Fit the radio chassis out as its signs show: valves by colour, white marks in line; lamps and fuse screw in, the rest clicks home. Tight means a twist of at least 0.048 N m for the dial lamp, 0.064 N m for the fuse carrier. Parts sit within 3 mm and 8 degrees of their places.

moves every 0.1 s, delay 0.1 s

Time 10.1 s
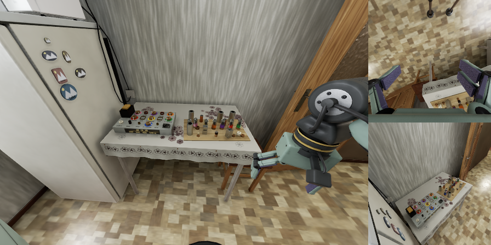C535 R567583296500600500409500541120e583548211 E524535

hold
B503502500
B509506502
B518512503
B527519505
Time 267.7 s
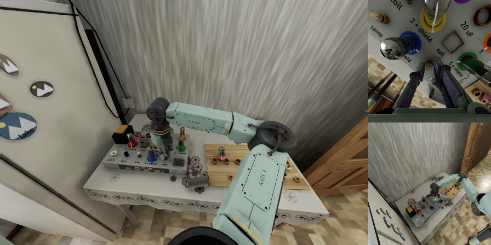C538 R479619342500600500569500572021e564568313 E520538

R499500500500445500500
R500500500500446500500e500499500
R500501500500445500500e502494498
R501500500500445500500
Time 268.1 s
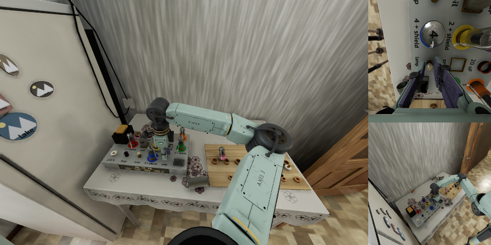C538 R478619342500600500493500600021e563571314 E520538

R500500500500446500500
R500500500500446500500e500500500
R500500500500445500500e502494498
R500500500500445500500
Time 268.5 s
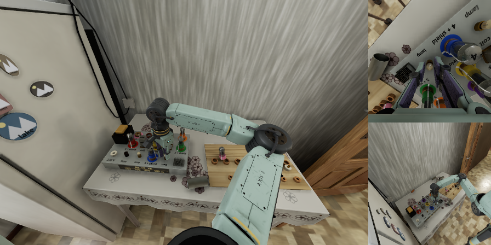C538 R479620342500600500423500563021e563571314 E520538

R500500500500445500500
R500500500500445500500e499498500
R500500500500445500500e501492498
R500500500500446500500
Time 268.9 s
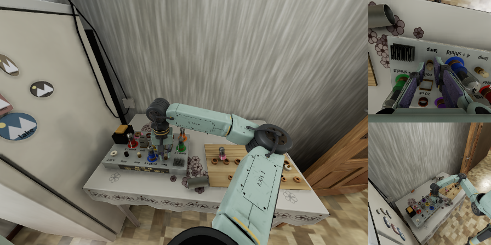C538 R479620342500600500401500487021e563571314 E520538

R500500500500446500500
R500500500500464500500
R500500500500485500500
R500500500
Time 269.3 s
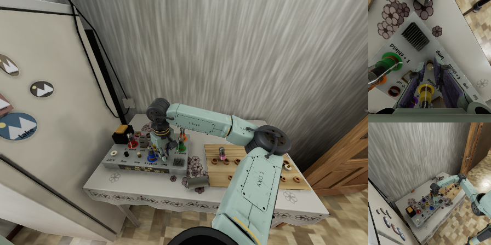C538 R479620342500600500428500431021e563573314 E520538

R500500500500500500487
hold
hold
hold
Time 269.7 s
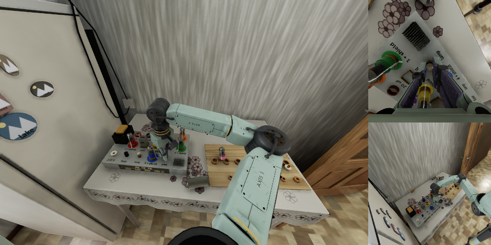C538 R479620342500600500429500430013e563573314 E520538

hold
hold
R500500500500502500500
R500500500500518500500
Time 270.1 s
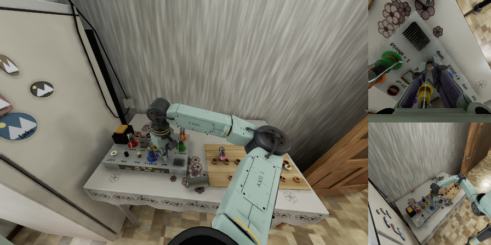C538 R479620342500600500429500430012e563573314 E520538

R500500500500538500500
R500500500500550500500
R500500500500552500500
R500500500500552500500
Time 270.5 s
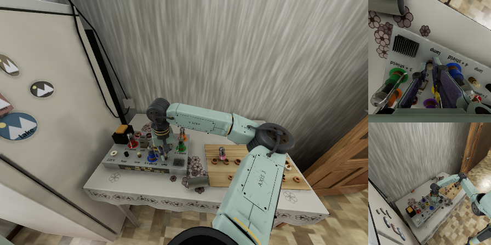C538 R479620342500600500402500480012e564570314 E520538

R500500500500553500500
R500500501500553500500
R500500501500553500500
R500500501500552500500
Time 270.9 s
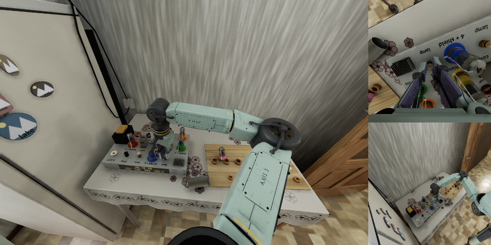C538 R478620342500600500416500555012e564564312 E520538

R500500501500553500500
R500500501500552500500
R500500501500553499500
R501500501500553499500
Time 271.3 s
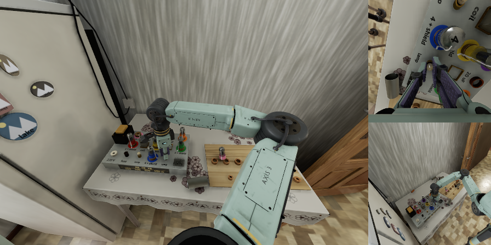C538 R478620342500600500480500598012e563558311 E520538

R501500501501553500500
R501500500501552500500e500498499
R501500501500553499500e500504502
R501500501499551500500
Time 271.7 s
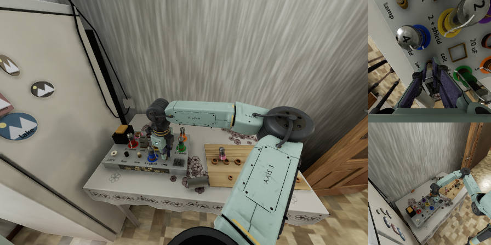C538 R478620342500600500555500583012e563553309 E520538

R501500500500552500500e500498499
R501500500500553499500e500500500
R501500500500552499500e498495499
R501500500500553500500e499502501
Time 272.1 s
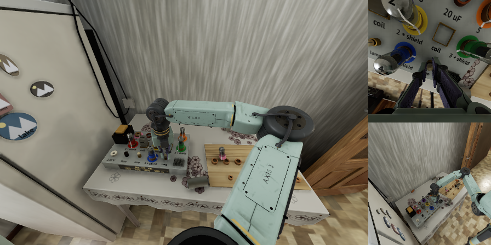C538 R478620342500600500598500520012e563553309 E520538

R501500500500553500500e501501500
R501500500500552500500e499499500
R501500500500552500500e500501500
R501500500500546500500e500500500
